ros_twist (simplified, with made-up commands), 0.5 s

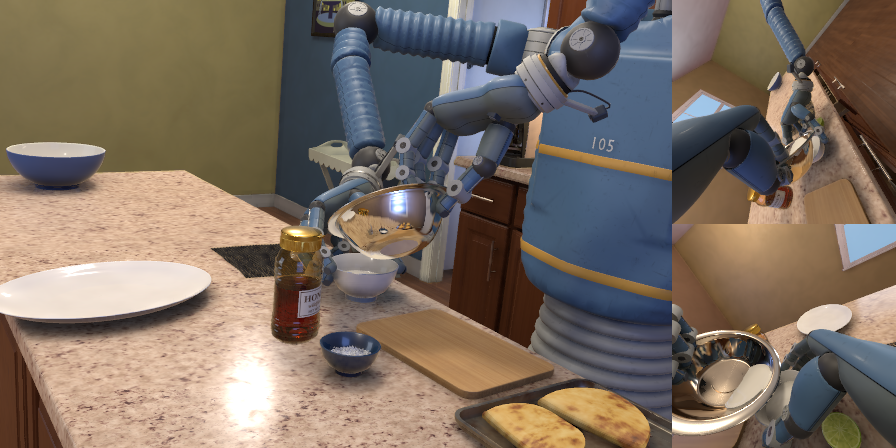R 667 -71 973, 10 82 -56, 99 -12 0, 112, tips 26 -2 198, 42 138 200, 11 134 199, -19 69 90. L 619 67 1121, 41 -3 -91, -24 96 -13, 0, tips 26 -60 197, 35 -83 199, 7 -84 199, -22 -96 193. Camera 1380 940 1352, -53 -81 -24, -84 53 7

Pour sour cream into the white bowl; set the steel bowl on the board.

right_twist: {linear: {x: 0.000, y: 0.001, z: 0.000}, angular: {x: 0.00, y: 0.00, z: 0.00}}
right_gripper: {position: 0.097}
right_thumb: {thumb_x: 0.000, thumb_y: 0.000, thumb_z: 0.000}
right_index: {index_x: 0.000, index_y: 0.000, index_z: 0.000}
right_middle: {middle_x: 0.000, middle_y: 0.000, middle_z: 0.000}
right_ring: {ring_x: 0.000, ring_y: 0.000, ring_z: 0.000}
left_twist: {linear: {x: 0.003, y: 0.037, z: -0.064}, angular: {x: -0.68, y: 0.05, z: 0.01}}
left_gripper: {position: 0.000}
left_thumb: {thumb_x: 0.000, thumb_y: 0.000, thumb_z: 0.000}
left_index: {index_x: 0.000, index_y: 0.000, index_z: 0.000}
left_middle: {middle_x: 0.000, middle_y: 0.000, middle_z: 0.000}
left_ring: {ring_x: 0.000, ring_y: 0.000, ring_z: 0.000}
